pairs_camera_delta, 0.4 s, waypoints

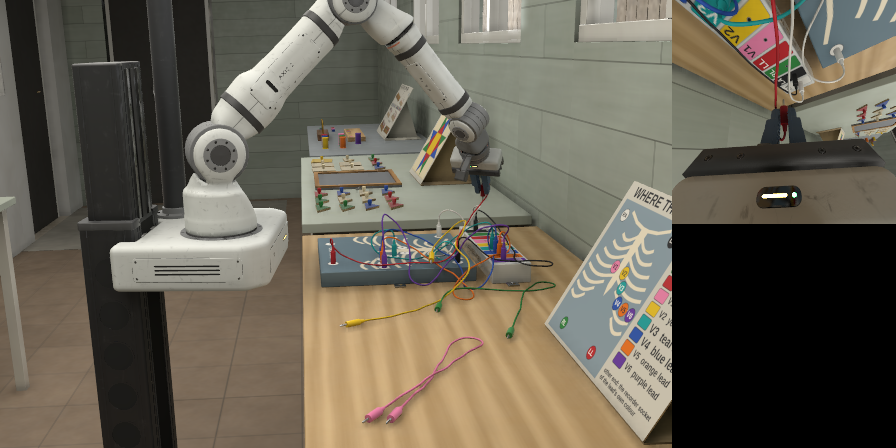R 350 -86 1799, 28 60 75, -90 -10 42, 11. Base. Camera 1312, -3 -97 -23

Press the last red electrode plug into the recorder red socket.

position x=-5 y=-10 z=-2 rotation rx=-0.7 ry=+29.9 rz=+8.1 grip=-10 | base forward=+0 left=+0 turn_left=+0.0
